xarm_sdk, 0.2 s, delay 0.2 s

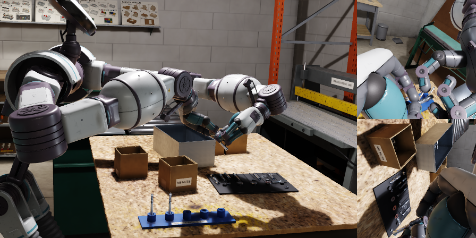R 613 -248 246, 81 8 -59, -28 92 -26, 6, tips 24 39 133, 26 77 135, 9 54 93. L 621 -252 227, -78 6 -62, 7 100 1, 0, tips 25 -46 133, 27 -68 136, 9 -54 85. Base. Camera 481 -1726 615, 1 98 -21, 100 0 4
right.set_servo_cartesian([613.4, -247.5, 246.5, -155.9, 50.0, -144.4])
right.set_gripper_position(42)
right.move_thumb(23.8, 39.5, 132.7)
right.move_index(26.3, 77.1, 135.2)
right.move_middle(8.8, 54.5, 93.0)
left.set_servo_cartesian([621.0, -252.4, 226.9, 179.4, -51.8, 176.6])
left.set_gripper_position(0)
left.move_thumb(24.8, -46.3, 133.3)
left.move_index(27.4, -67.8, 135.8)
left.move_middle(9.0, -54.2, 84.7)
base.move(0.0, 0.0, 0.0)

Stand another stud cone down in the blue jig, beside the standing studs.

right.set_servo_cartesian([612.6, -247.4, 245.9, -156.0, 49.9, -144.4])
right.set_gripper_position(3)
right.move_thumb(23.8, 44.5, 132.7)
right.move_index(26.3, 72.1, 135.2)
right.move_middle(8.8, 54.5, 93.2)
left.set_servo_cartesian([620.8, -252.3, 226.3, 179.4, -51.8, 176.6])
left.move_thumb(25.4, -48.4, 132.3)
left.move_index(27.7, -65.8, 134.7)
left.move_middle(9.0, -54.2, 84.0)
base.move(-0.1, 0.0, 0.0)
